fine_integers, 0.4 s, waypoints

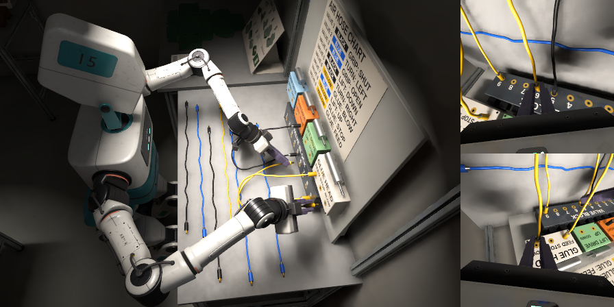R 656 -289 201, 71 31 -64, -2 91 42, 13. L 654 -40 81, 71 -29 -64, -1 91 -42, 13. Base. Camera 374 -655 1037, 6 58 -82, 100 -10 0
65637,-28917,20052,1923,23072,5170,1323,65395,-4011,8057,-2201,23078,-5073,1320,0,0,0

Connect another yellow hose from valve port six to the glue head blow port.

66001,-28548,19804,1878,23077,5194,33,65815,-4202,6873,-2201,23069,-5086,21,-16,7,1
